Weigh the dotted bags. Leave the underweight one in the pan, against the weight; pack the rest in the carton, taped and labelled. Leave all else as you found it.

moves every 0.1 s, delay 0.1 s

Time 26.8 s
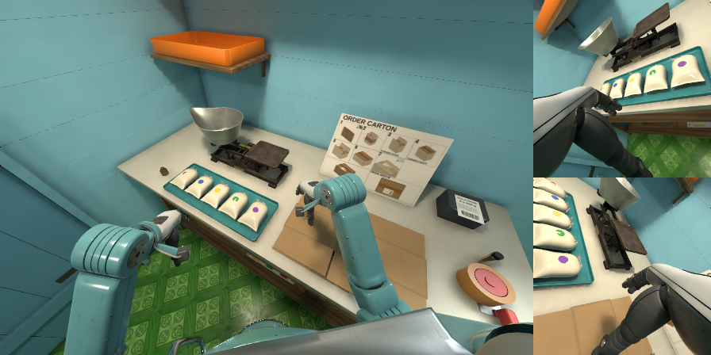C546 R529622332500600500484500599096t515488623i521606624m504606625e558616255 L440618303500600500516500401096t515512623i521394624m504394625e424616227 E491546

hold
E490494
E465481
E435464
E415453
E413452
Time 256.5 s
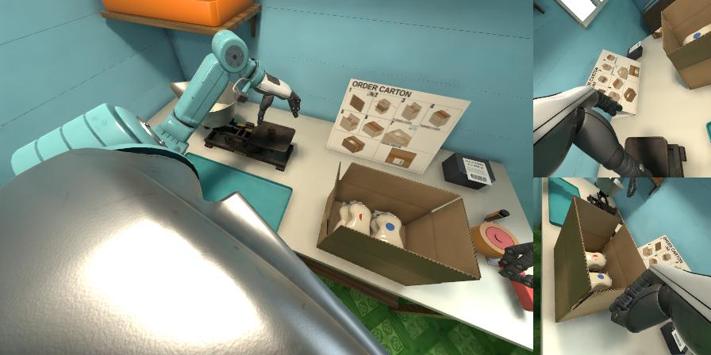C556 R615600258501600501465500594000t513539623i522548625m504549625e606569170 L510591363505600508402507482096t515512623i521396625m504394625e434587330 E549556

R463496487499484501500 L554507450498533502500e547502511
R463497487500484501500t501503499 L554507450498533502500e554503508
R462496487500485500500 L554507450498533502500e560502503
R465496487500487500500 L555506450498533502500
R478498492500491501500 L554506450499533502500
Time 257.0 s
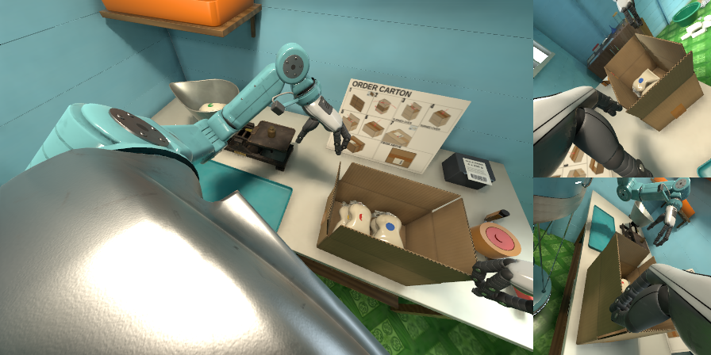C556 R595597250501600500440500580000t513540623i522548625m504549625e604568165 L539595336502600502409501542096t515512623i521396625m504394625e461587335 E549556

L550505454499530502500
L531503472499519501500
L510501490
hold
hold
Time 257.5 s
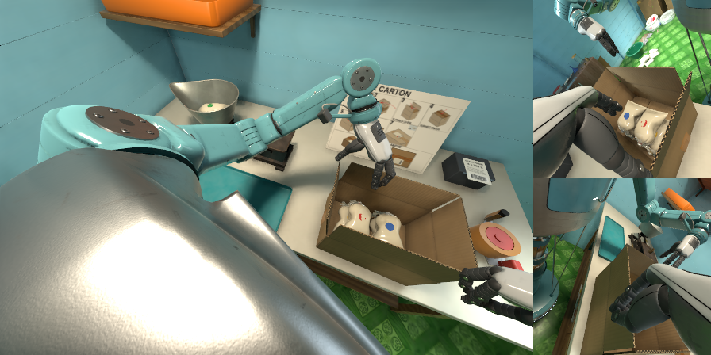C556 R589597248500600500434500575000t513540623i522548625m504549625e604568164 L558597318499600500435499576096t515512623i521396625m504394625e484584332 E549556

hold
hold
L501500501
R501500500
hold
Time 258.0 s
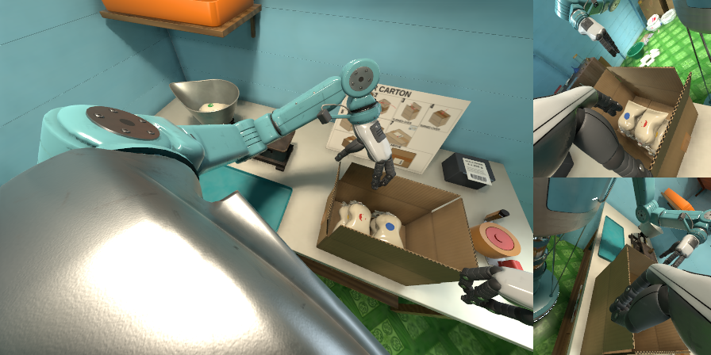C556 R589597249500600500434500575000t513540623i522548625m504549625e604568164 L558597318500600500434500575096t515512623i521396625m504394625e485584332 E549556

hold
hold
hold
hold
B501496504
B503487515
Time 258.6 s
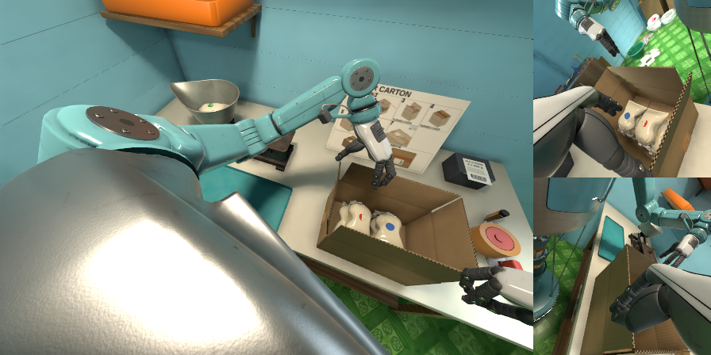C556 R590597248500600500434500575000t513540623i522548625m504549625e604568164 L559597318500600500434500575096t515512623i521396625m504394625e485584332 E549556

B506474530
B509462544
B512452555
B514446563
B515443566
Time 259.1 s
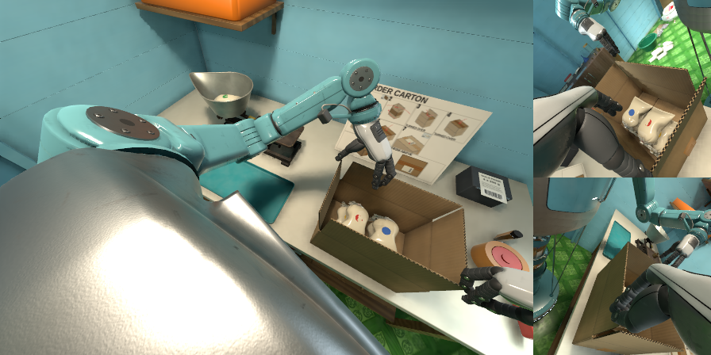C556 R590597248500600500434500575000t513540623i522548625m504549625e600568164 L559597318500600500434500575096t515512623i521396625m504394625e485584334 E549556

B514444565
B513448561
B512455553
B509465542
B506477528
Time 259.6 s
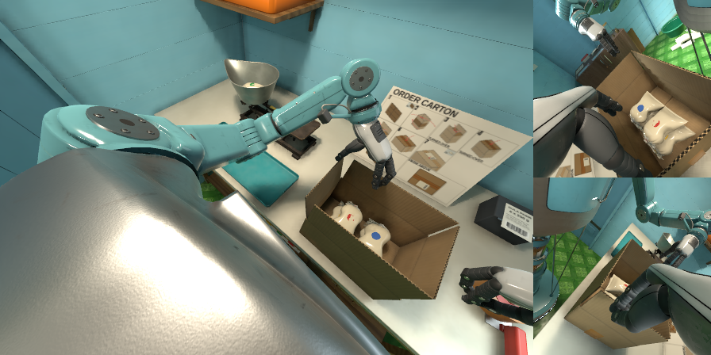C556 R589597249500600500434500575000t513540623i522548625m504549625e601568164 L558597318500600500434500575096t515512623i521396625m504394625e484584333 E549556

R498499501 B502490513
hold
hold
hold
hold
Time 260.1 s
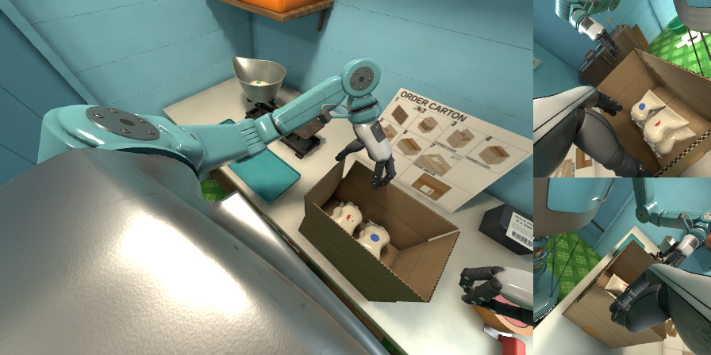C556 R590597248500600500434500575000t513540623i522548625m504549625e604568164 L559597318500600500434500575096t515512623i521396625m504394625e485584331 E549556

hold
hold
hold
Ri500502500
E487501
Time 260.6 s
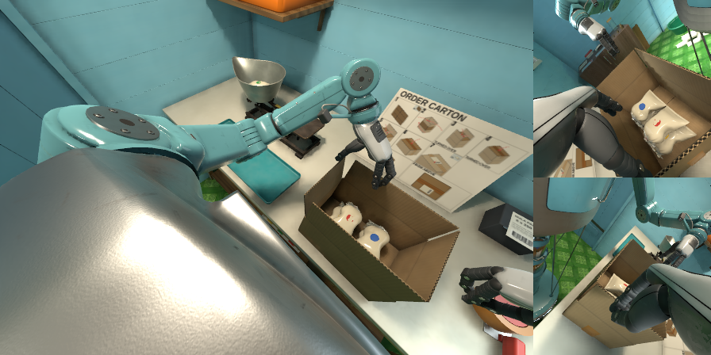C556 R589597248500600500434500575000t513540623i522548625m504549625e604568164 L558597318500600500434500575096t515512623i521396625m504394625e485584332 E549556

E460502
E427504
E397505
E379506
E375506
